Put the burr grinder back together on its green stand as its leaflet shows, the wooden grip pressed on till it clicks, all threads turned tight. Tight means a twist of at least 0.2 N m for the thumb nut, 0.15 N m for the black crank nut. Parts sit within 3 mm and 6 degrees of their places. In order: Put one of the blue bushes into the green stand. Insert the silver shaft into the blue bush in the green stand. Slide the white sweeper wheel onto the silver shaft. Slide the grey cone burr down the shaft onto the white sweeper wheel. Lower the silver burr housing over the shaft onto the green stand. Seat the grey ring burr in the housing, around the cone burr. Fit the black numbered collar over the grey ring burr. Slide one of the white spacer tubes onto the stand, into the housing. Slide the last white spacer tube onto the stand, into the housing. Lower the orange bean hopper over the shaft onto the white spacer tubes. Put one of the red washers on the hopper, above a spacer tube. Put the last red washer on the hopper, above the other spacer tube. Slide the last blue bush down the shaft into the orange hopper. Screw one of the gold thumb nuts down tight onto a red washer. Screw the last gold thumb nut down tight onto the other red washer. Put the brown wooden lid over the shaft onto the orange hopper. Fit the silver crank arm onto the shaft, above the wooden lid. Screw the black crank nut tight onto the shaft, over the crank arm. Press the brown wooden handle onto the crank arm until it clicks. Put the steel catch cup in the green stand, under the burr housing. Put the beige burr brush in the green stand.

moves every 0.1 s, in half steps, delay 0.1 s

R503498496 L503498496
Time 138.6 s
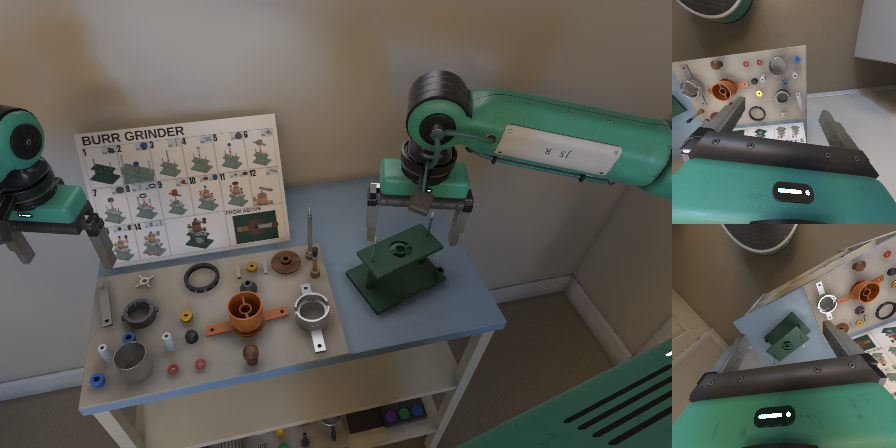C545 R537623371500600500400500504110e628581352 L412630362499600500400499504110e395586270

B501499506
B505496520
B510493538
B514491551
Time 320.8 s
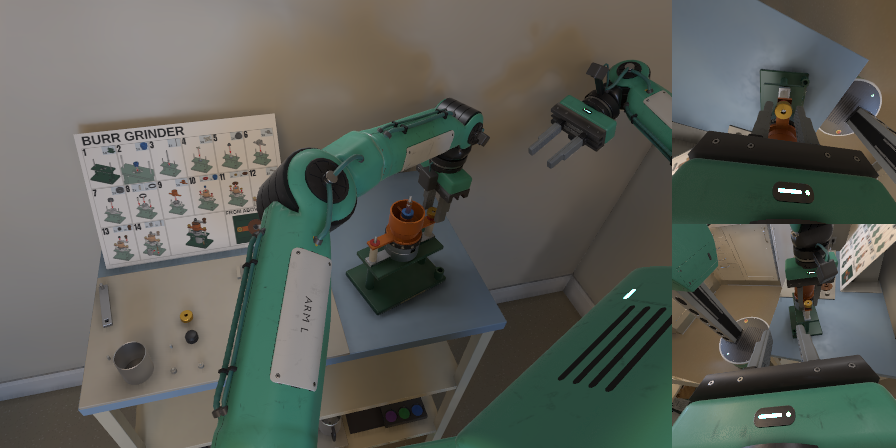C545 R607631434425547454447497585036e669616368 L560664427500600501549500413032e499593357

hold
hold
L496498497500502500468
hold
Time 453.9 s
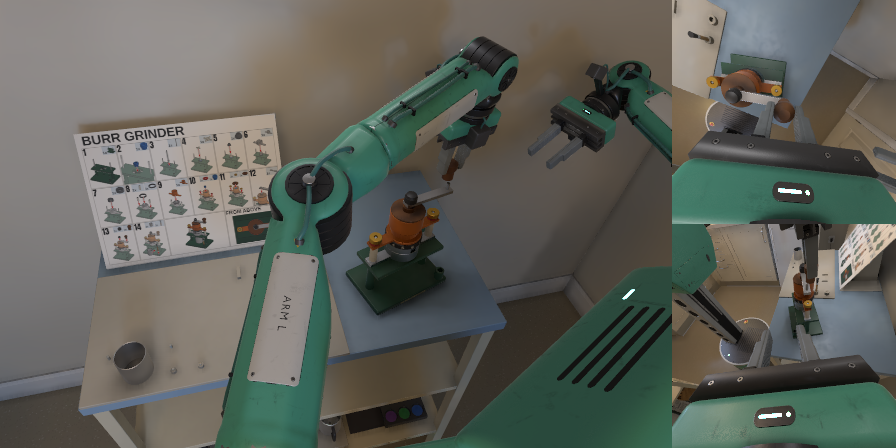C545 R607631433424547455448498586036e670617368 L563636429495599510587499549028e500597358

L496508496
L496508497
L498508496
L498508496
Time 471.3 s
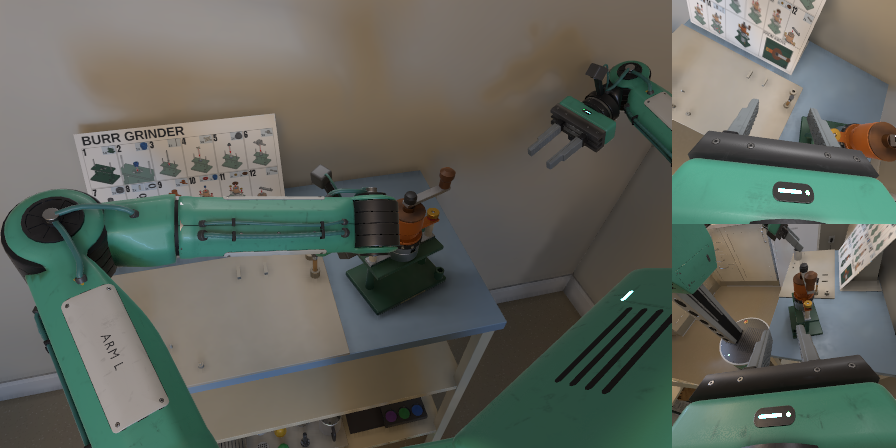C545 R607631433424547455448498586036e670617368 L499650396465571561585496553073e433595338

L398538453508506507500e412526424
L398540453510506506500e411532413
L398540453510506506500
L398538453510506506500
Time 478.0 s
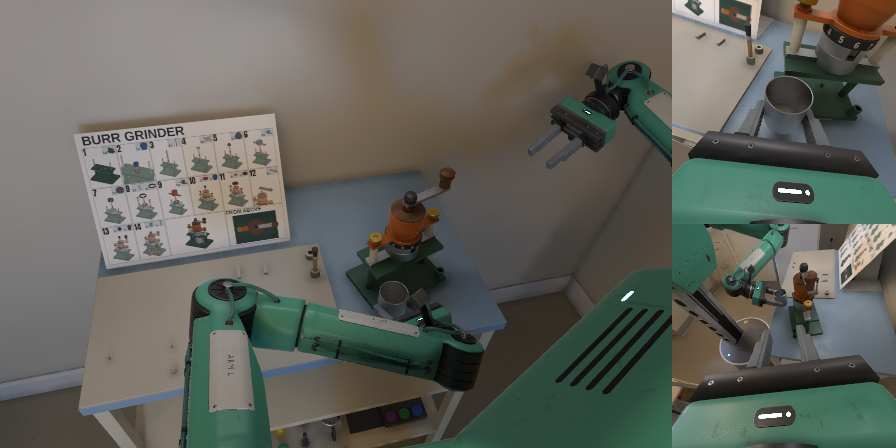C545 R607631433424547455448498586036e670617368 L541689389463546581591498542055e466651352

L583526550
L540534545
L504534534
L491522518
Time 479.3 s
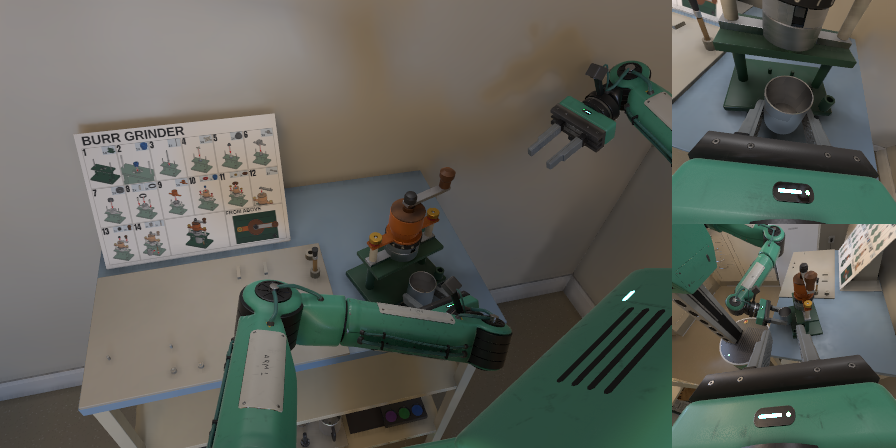C545 R607631433424547455448498586036e670617368 L554697401463547580591499542055e483654354

hold
L488496515
L477496534
L472498546
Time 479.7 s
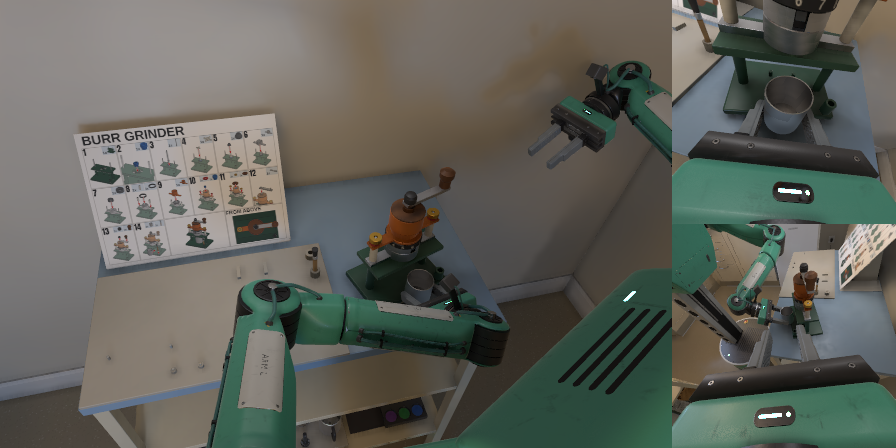C545 R607631433424547455448498586036e670617368 L552697404462547580590499543055e483654354

L472498546
L475496539
L478496531
L481496525
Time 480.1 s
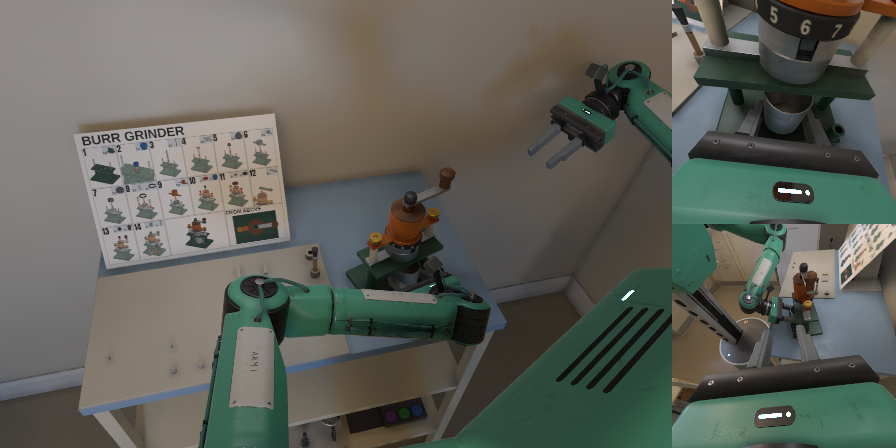C545 R607631433424547455448498586036e670617368 L547697413462547580590499543055e478652355

L484498522
L488502517
L491504509
L496502502
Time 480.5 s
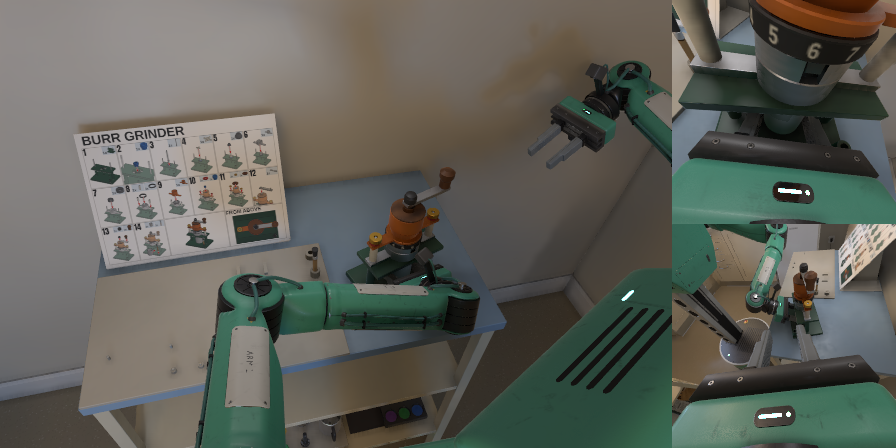C545 R607631433424547455448498586036e670617368 L544698418462547580590499543055e476651355

L497498499
hold
hold
L499498498500500500511
hold
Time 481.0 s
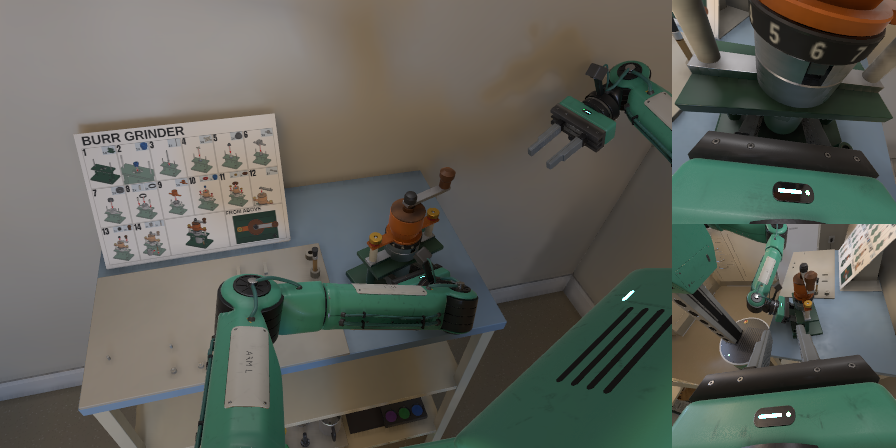C545 R607631433424547455448498586036e670617368 L543698418462547580590499543055e476651354

hold
hold
L504496489
L511492477
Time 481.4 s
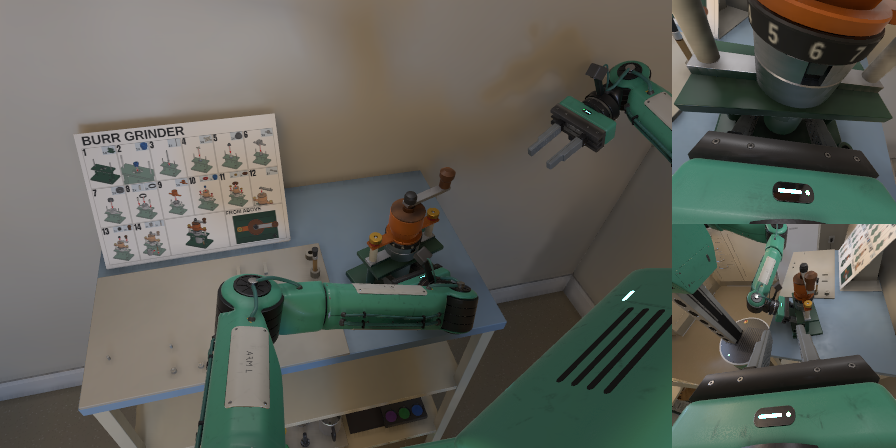C545 R607631433424547455448498586036e670617368 L543698418462547580590499543066e476651354

L519490463
L524488454
L524488454
L519490463
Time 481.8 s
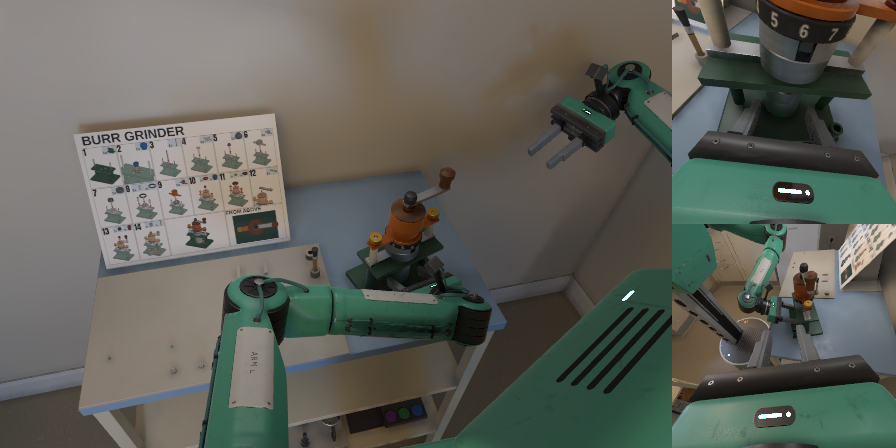C545 R607631433424547455448498586036e670617368 L548696410463547580590499543066e478652355

L516482470
L516468470e514486506
L501456462497502499500
L471448452491502496500
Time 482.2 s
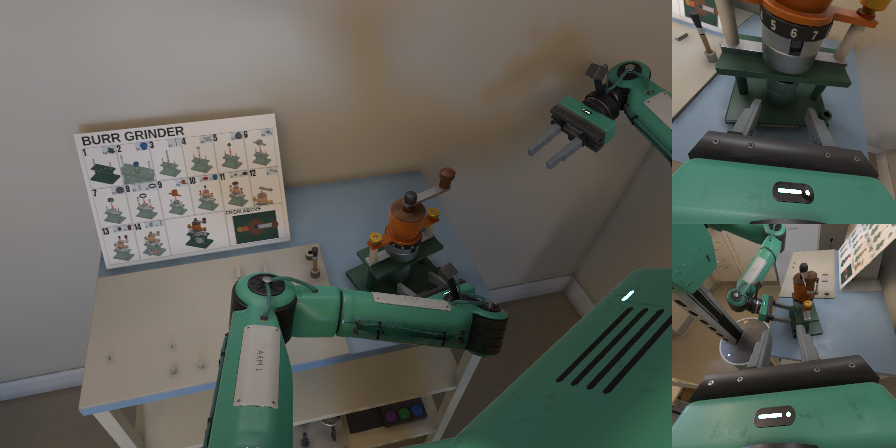C545 R607631434424547455448498586036e670617368 L552691404463547580590499543066e481651355

L437454451486502494460
L412464455482504491500
L399474459479504490500
L393476462478504491500
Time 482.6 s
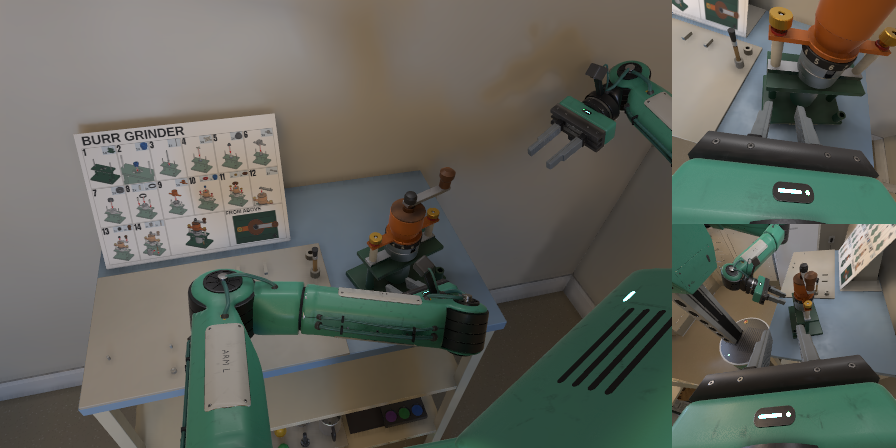C545 R607631433424547455448498586036e670617368 L538682393468558575592498540026e466647354

L396478481479504495500
L397482509482504496500
L405486543487502496500
L423492573
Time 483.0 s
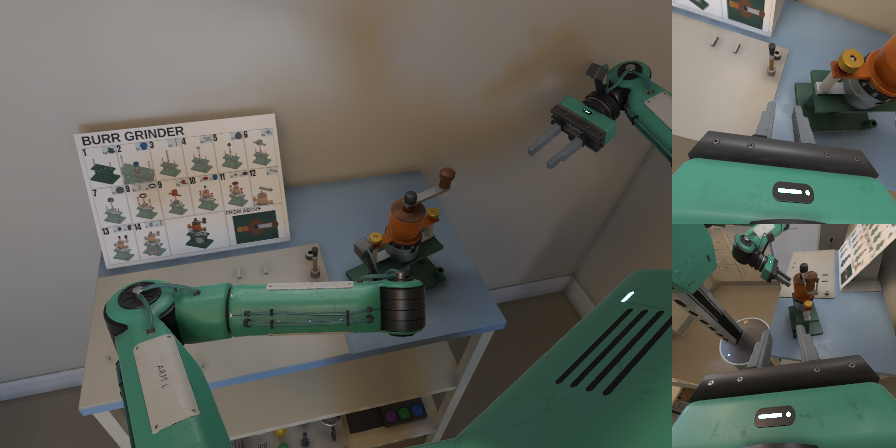C545 R607631433424547455448498586036e670617368 L516678392474569567593499537026e441643344

L438496590
L443498592
L452498578
L464496557
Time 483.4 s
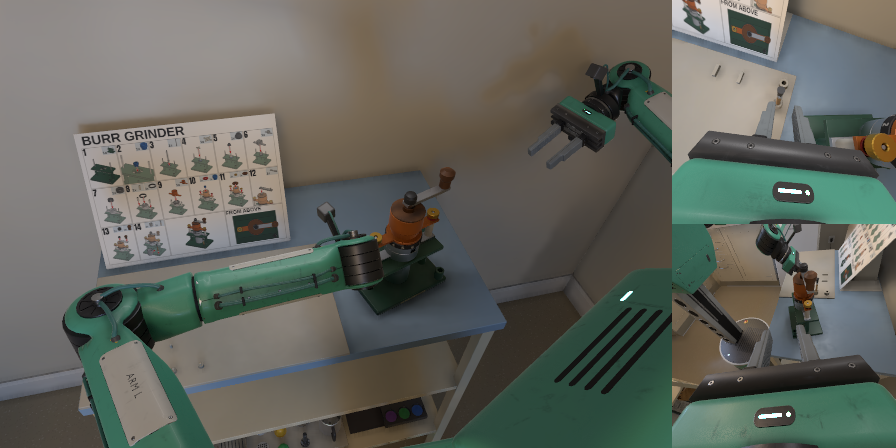C545 R607631434424547455448498586036e670617368 L502678411474570566593499537026e432639339

L478496531
L490498512
hold
hold
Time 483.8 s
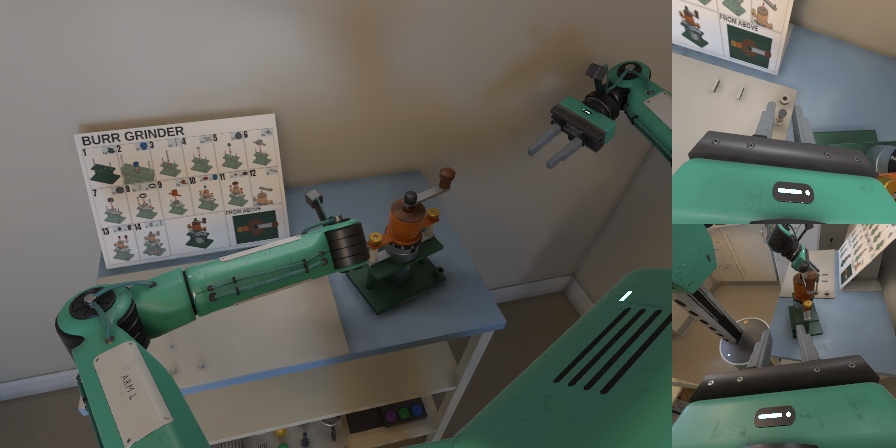C545 R607631433424547455448498586036e670617368 L498677417474570566593499537026e430638338

hold
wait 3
L499522498
L499548498
L497562499
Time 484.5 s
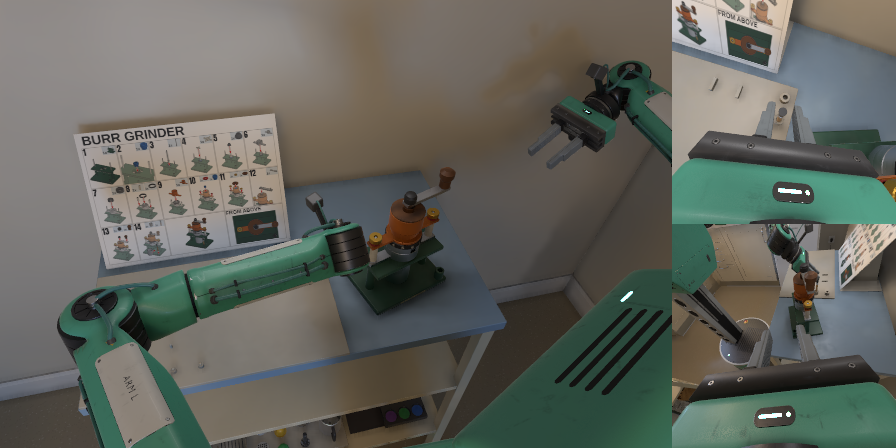C545 R607631433424547455448498586036e670617368 L498681417474570566593499537026e430639338

L497562499
L499554498
L501538497
L501518497
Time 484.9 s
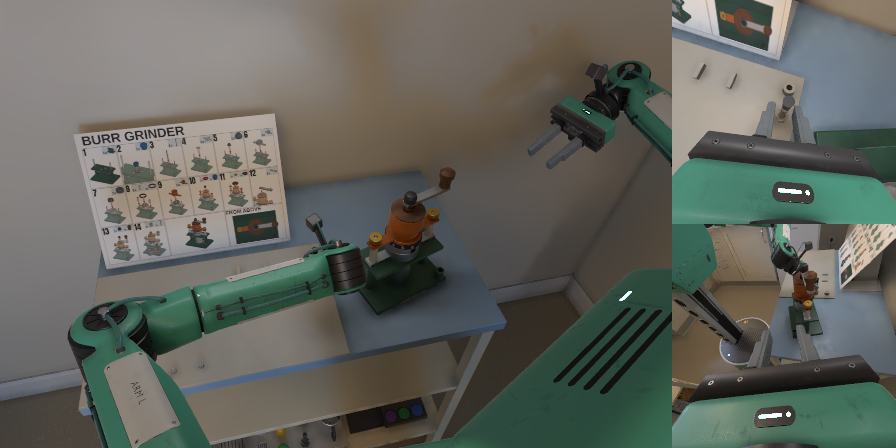C545 R607631433424547455448498586036e670617368 L498694418474570566593499537026e431646336

hold
L498500496
L498500496500500500474
hold
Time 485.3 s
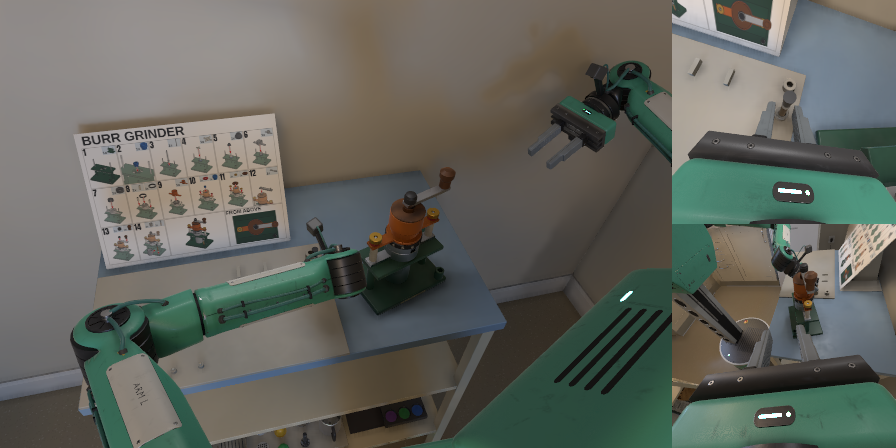C545 R607631433424547455448498586036e670617368 L498696417474570566593499537026e432647336

hold
hold
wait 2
L499478498
L500460496
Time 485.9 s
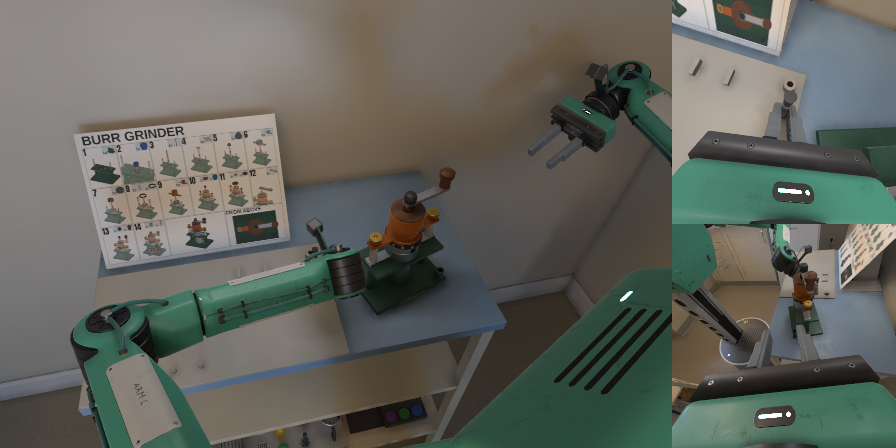C545 R607631433424547455448498586036e670617368 L498696417474570566593499537009e432647336

L508456480
L519462461
L535468435e506490508
L551472414
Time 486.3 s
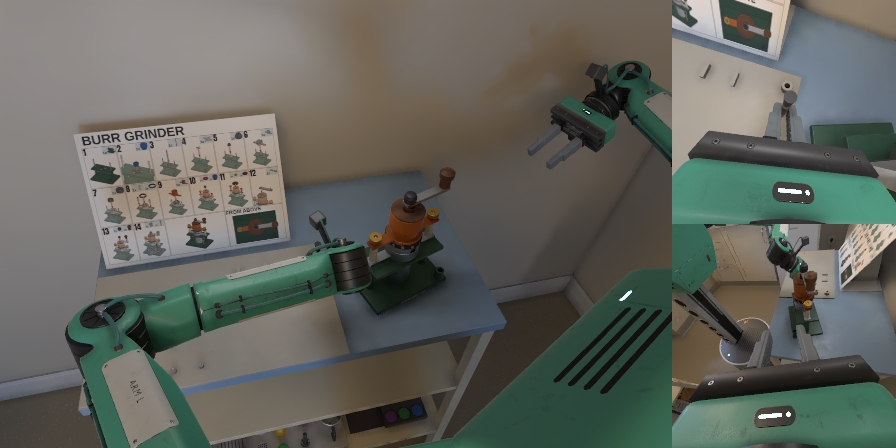C545 R607631433424547455448498586036e670617368 L501687413474570566593499537009e431644337

L558472401
L562474406
L578480433
L598486464
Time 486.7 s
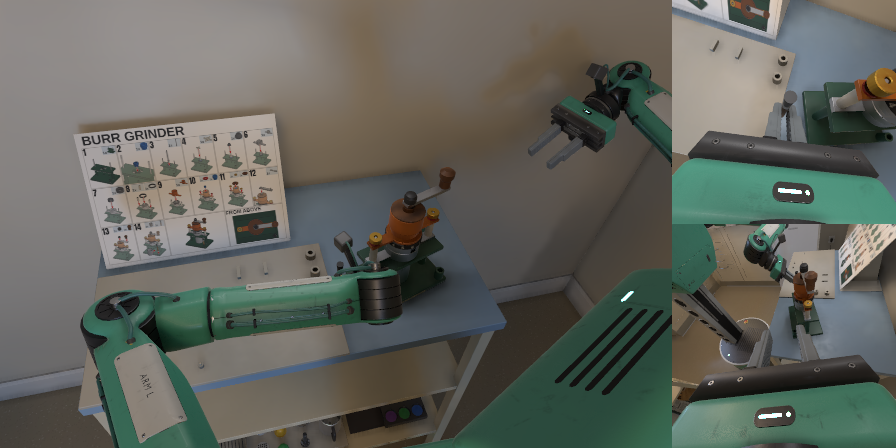C545 R607631433424547455448498586036e670617368 L513682394474570567593499537009e436644341

L608494501
L611500529
L607502542
L606502545
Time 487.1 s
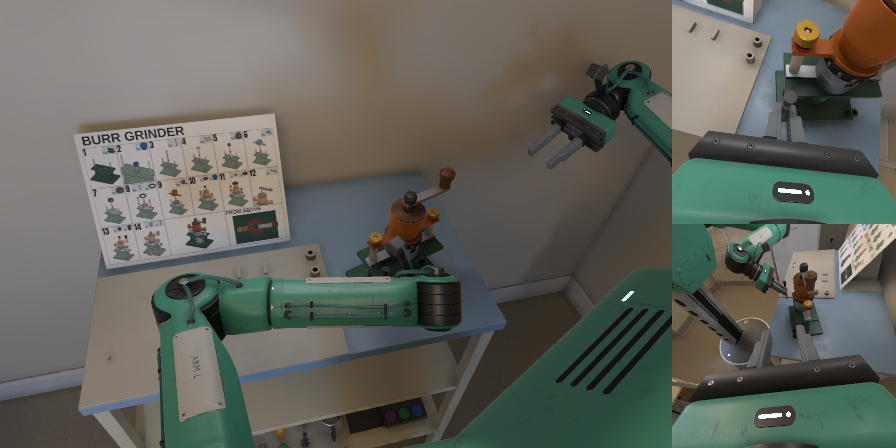C545 R607631434424547455448498586036e670617368 L536680394474570566593500538009e458646351

L606502545
L604504546
L595508550
L575510556
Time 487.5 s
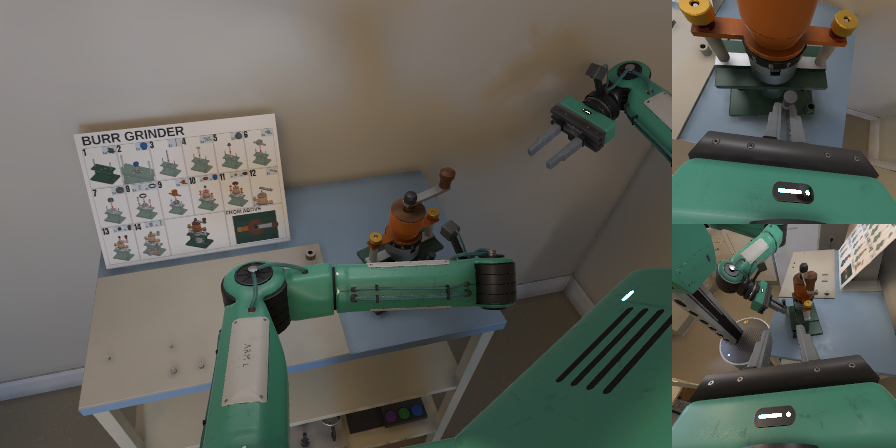C545 R607631433424547455448498586036e670617368 L559682405473571566593500538009e482646357

L535514552
L496516540
L484512522
hold
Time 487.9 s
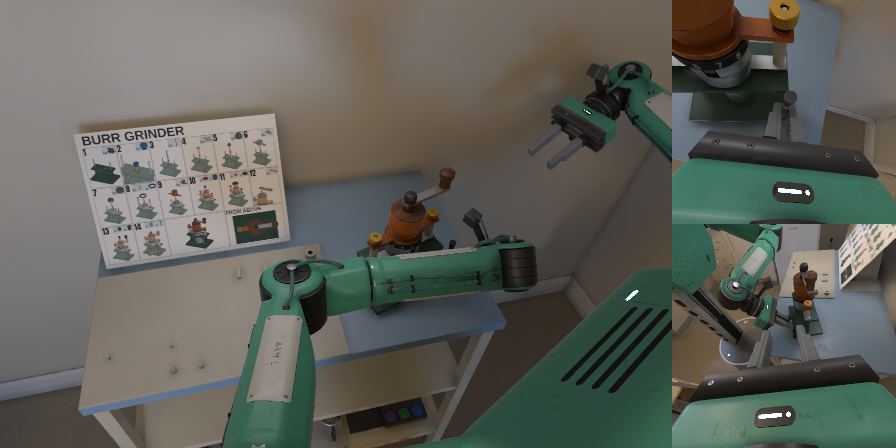C545 R607631434424547455448498586036e670617368 L568685416474571566593500538009e492645357

L497498499
hold
hold
hold
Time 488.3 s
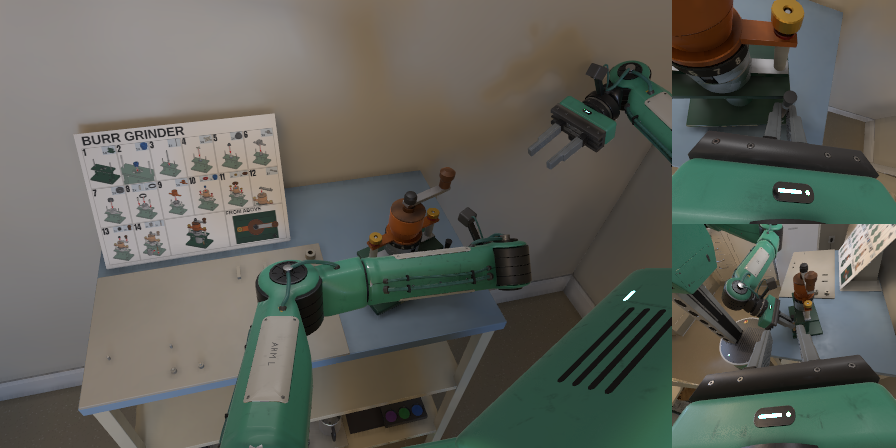C545 R607631433424547455448498586036e670617368 L568686417474570566593499537009e492646357

hold
L496496497
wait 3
L499500498
L499504498
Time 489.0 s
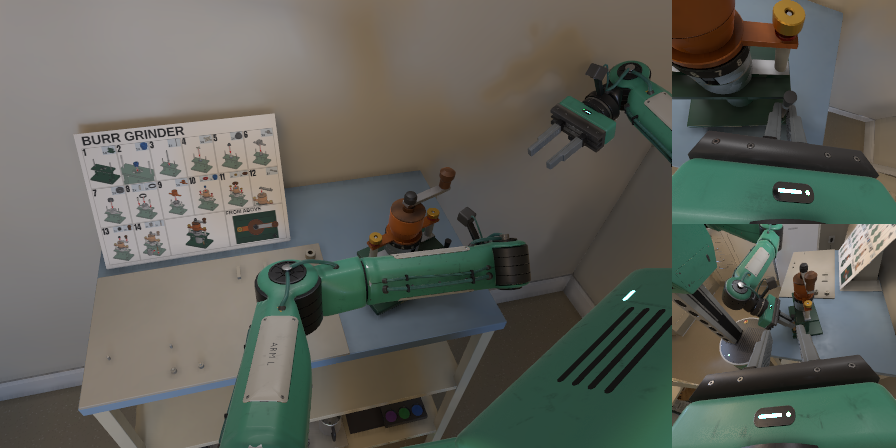C545 R607631433424547455448498586036e670617368 L567686417474570566593499537009e491646357

L498508496
L496508497
L496508497
L499510498
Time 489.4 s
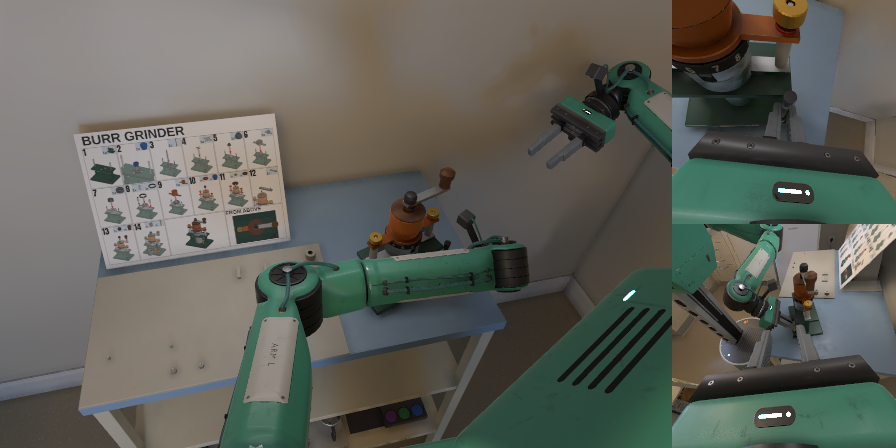C545 R607631433424547455448498586036e670617368 L567687417474570566593499537009e491646357

L499510498
L498510496
L496508497
L496508497
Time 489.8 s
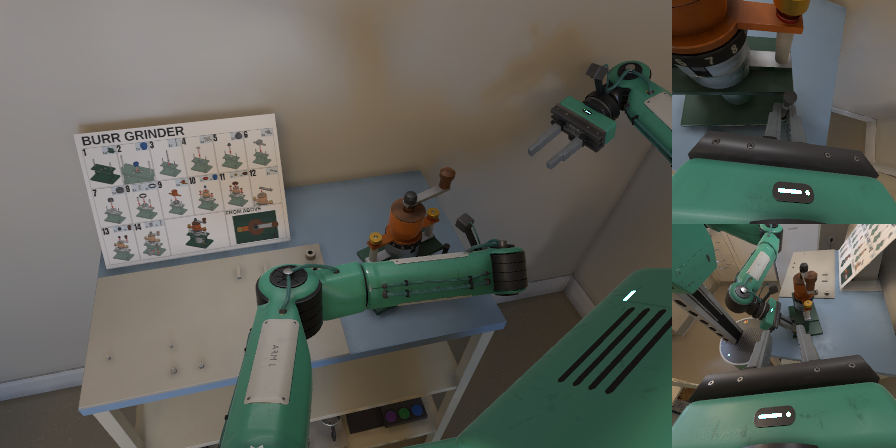C545 R607631433424547455448498586036e670617368 L567690417474570566593499537009e492648357

L498508496
L498510496
L497510499
L497508499
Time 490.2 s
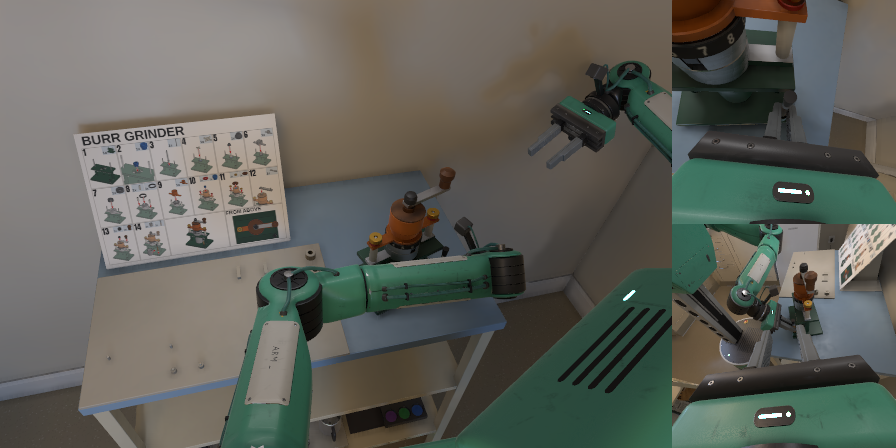C545 R607631433424547455448498586036e670617368 L567692417474570566593499537009e492649356

L498504496
L498502496
hold
hold
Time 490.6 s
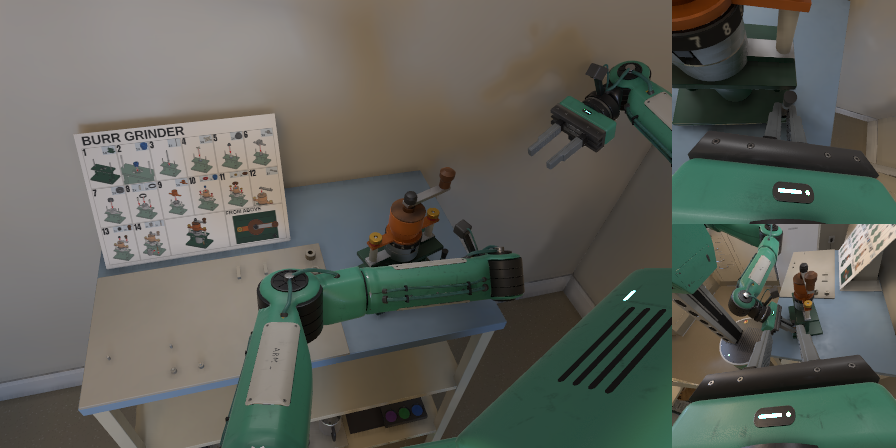C545 R607631433424547455448498586036e670617368 L567694417474570566593499537009e492650356

L498498496500500500511
hold
hold
hold
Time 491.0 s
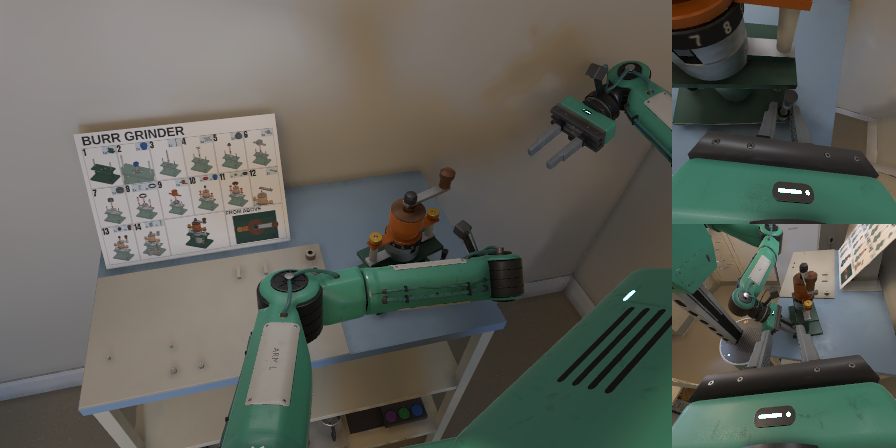C545 R607631433424547455448498586036e670617368 L567694417474570566593499537020e492650356

L500496496
L504482482
L511464468
L514452457
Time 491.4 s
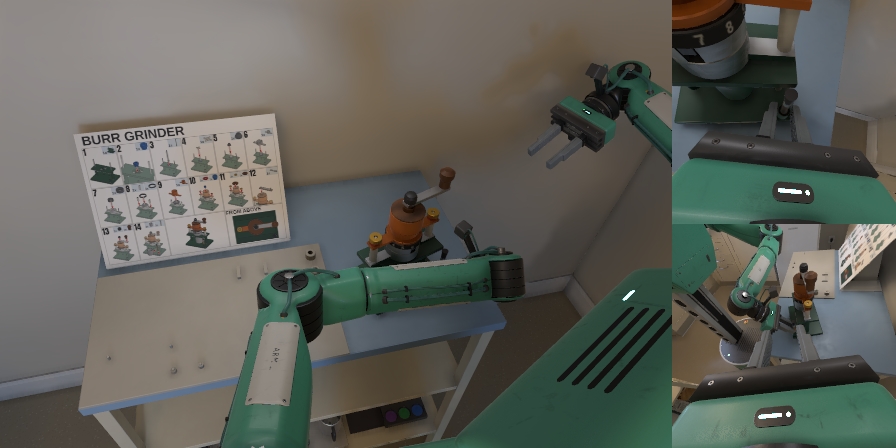C545 R607631434424547455448499586036e670617368 L568693415474570566593499537020e492649356

L516448452
L517446449
L519444450500500500540
L523434448e527456509
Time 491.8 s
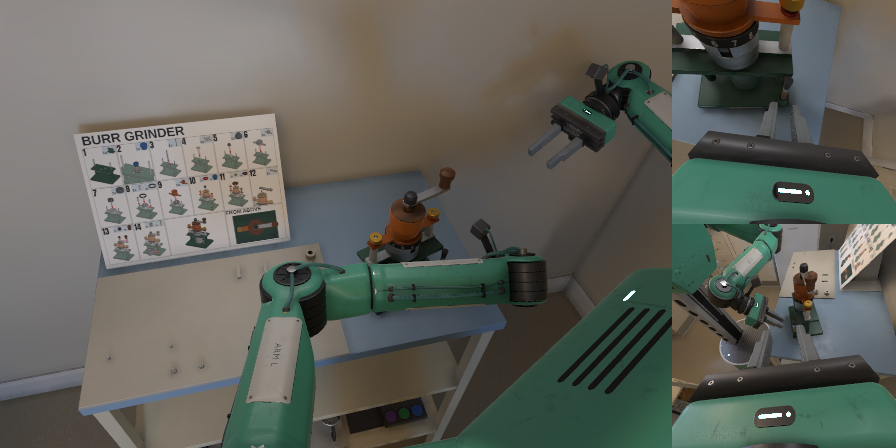C545 R607631433424547455448498586036e670617368 L572682406474570566593499537020e494646357

L525430447e525420514
L521440453e526420511
L515456468e519440506
L505476484e513466503
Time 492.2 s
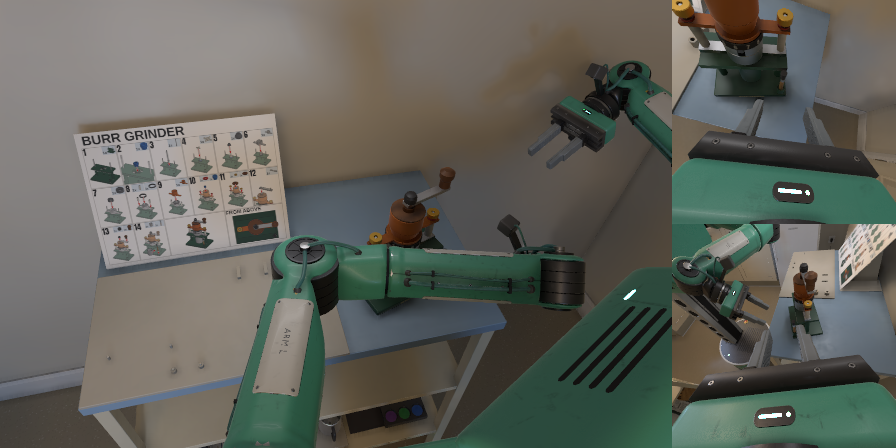C545 R607631433424547455448498586036e670617368 L577668395475570567593499537060e499632360

hold
hold
hold
hold
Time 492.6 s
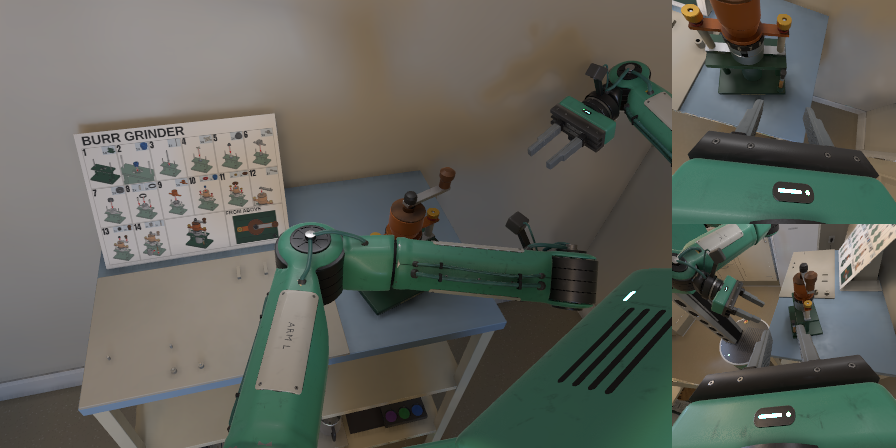C545 R607631434424547455448499586036e670617368 L578665393475570566593499537060e500628360

hold
hold
hold
hold
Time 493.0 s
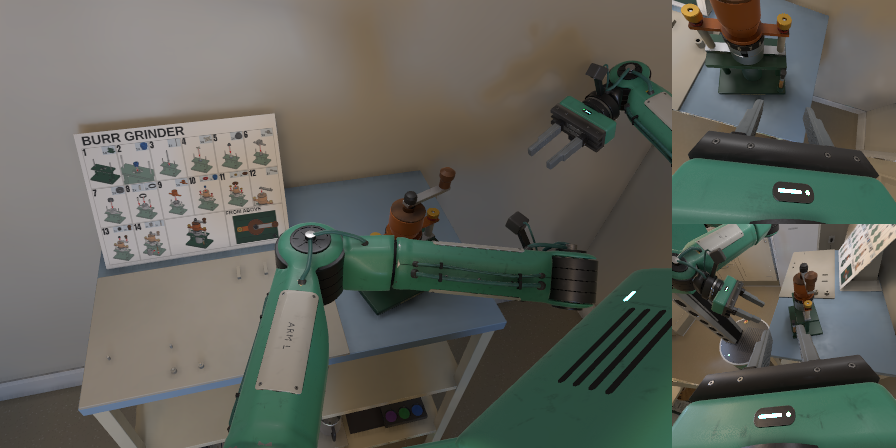C545 R607631433424547455448498586036e670617368 L578666393475570566593499537060e500628360

hold
hold
hold
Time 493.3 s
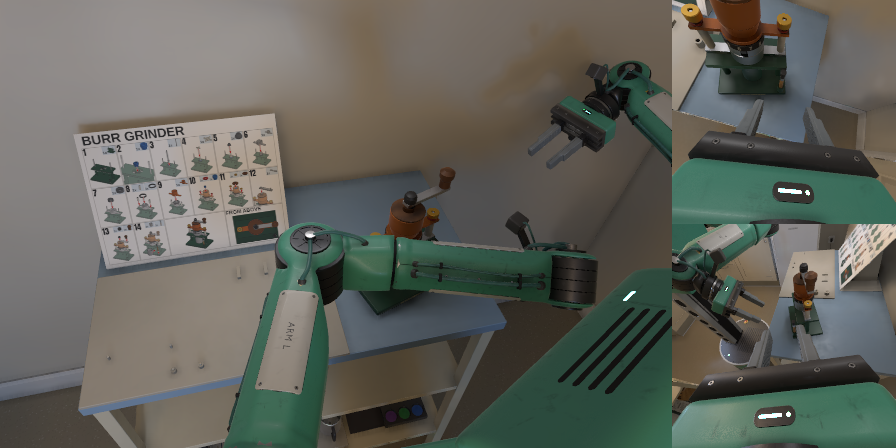C545 R607631433424547455448498586036e670617368 L578666393475570566593499537060e500628360

hold
L498498496
hold
hold
L499498498
done
